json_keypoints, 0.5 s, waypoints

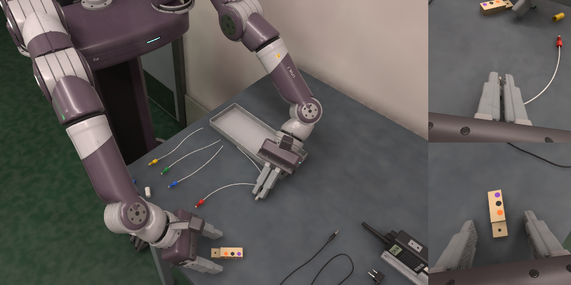R 694 -88 21, 40 58 -71, 82 -57 0, 66. L 631 91 19, 25 -74 -62, -95 -32 -1, 8. Camera 930 -256 720, -53 37 -76, 56 83 1
{"right": {"points": [645.4, -157.7, 105.7, 658.3, -63.3, 21.0, 729.0, -112.3, 20.8]}, "left": {"points": [600.4, 180.4, 93.0, 617.7, 86.8, 18.6, 644.3, 95.8, 18.7]}}

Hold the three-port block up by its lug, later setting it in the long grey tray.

{"right": {"points": [644.5, -157.6, 103.8, 684.5, -82.0, 19.0, 701.1, -93.5, 19.0]}, "left": {"points": [599.9, 180.1, 93.1, 621.8, 88.0, 18.7, 640.7, 94.5, 18.8]}}
